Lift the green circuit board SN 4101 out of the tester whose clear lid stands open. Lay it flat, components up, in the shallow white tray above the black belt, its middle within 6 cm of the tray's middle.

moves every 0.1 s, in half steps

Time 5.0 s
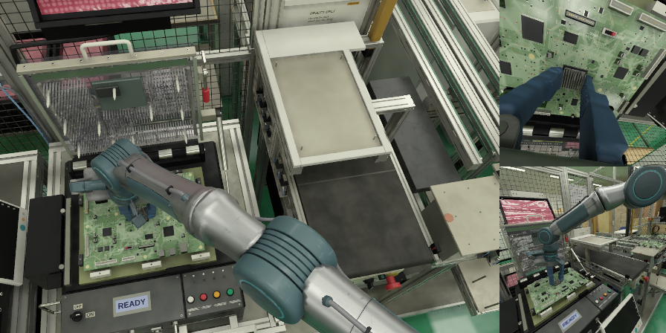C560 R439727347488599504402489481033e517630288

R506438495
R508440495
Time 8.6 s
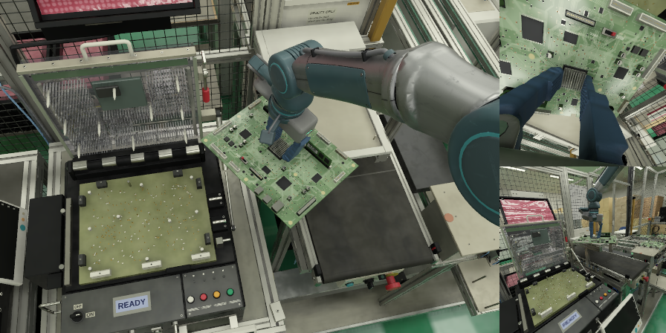C560 R522681374497599512434489575033e560564294

R572496581500536500500
R570498582500534500500
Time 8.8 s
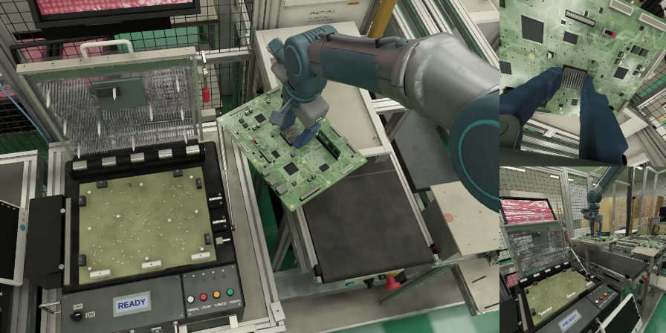C560 R529682383498599512445490583033e563568299

R569500584502534498500
R567500586502534498500
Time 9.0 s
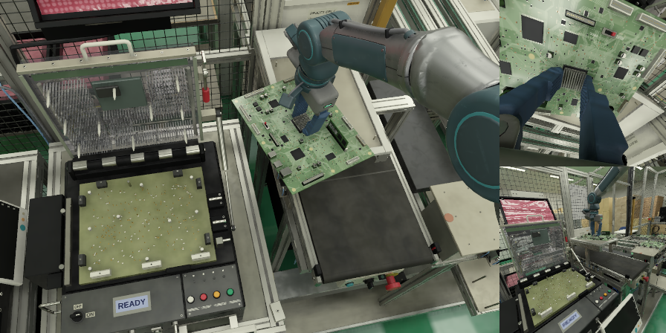C560 R535682390500599512453490588033e566573304

R565504586502532500500
R563506586502530500500
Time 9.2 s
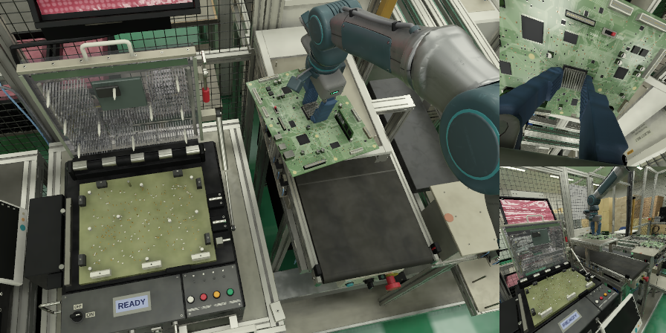C560 R541683399502599511464490593033e568579309

R560510582502526500500
R554512575502522500500
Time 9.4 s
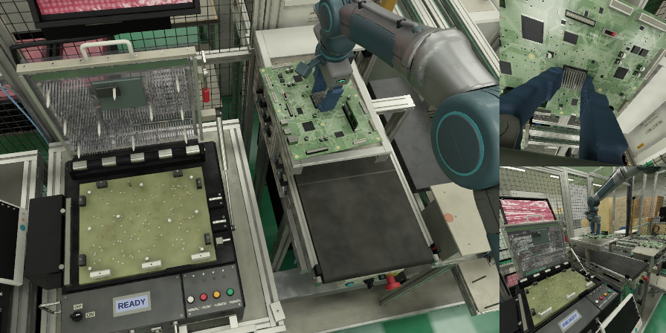C560 R549684410503599511475490596033e571588314

R542512562502514500500
R533512547502508500500
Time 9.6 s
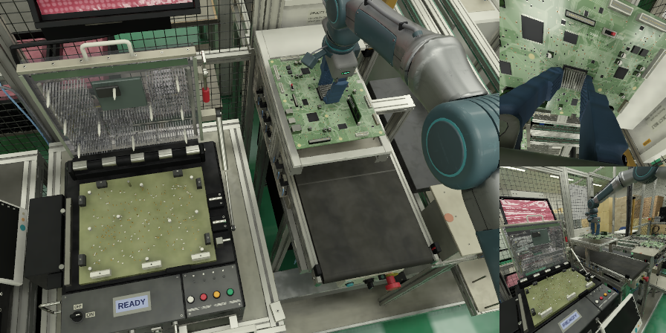C560 R553686417504599511480490597033e573597319

R521510530
R514506517
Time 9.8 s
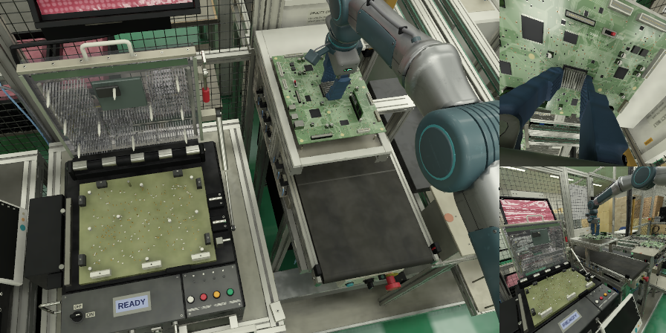C560 R555688420504599511480490598033e574604321

R506500503
R502498498
